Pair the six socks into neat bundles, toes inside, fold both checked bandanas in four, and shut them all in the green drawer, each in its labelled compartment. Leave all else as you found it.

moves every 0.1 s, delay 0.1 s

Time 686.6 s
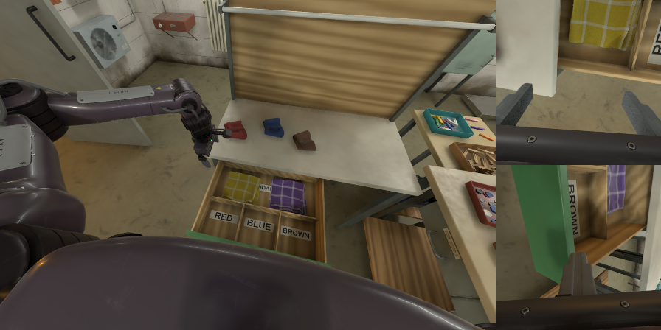C556 R551670256515564575512423563000e602589190 L456636357503598517481518403109e394547308 E512556

R500524495502501500500e485507490
R501524501
R501521505
R501516506
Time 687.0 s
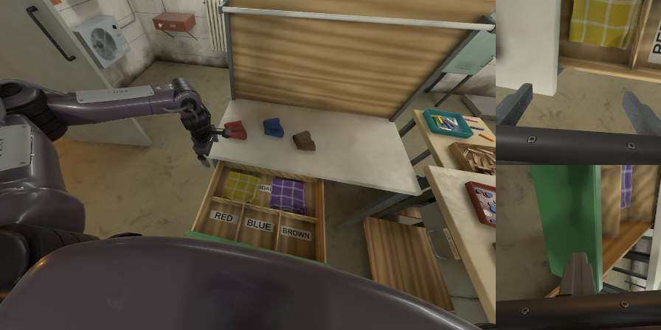C556 R550679252516562577512421560000e595593185 L456636357503598517481518403109e394547307 E512556

R501511504
R501507502
hold
hold
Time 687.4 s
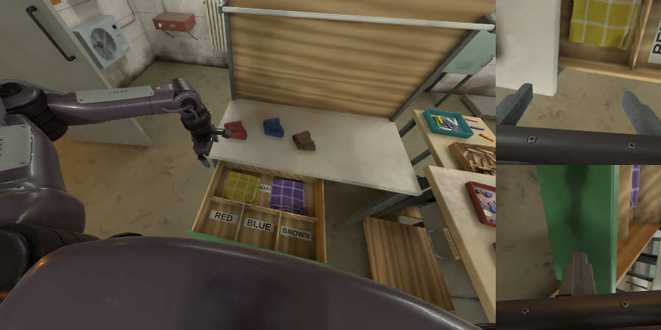C556 R551686255516562577512421560000e593596186 L456636357503598517481518403109e394547307 E512556

hold
R500499500
R500499501
R500500502
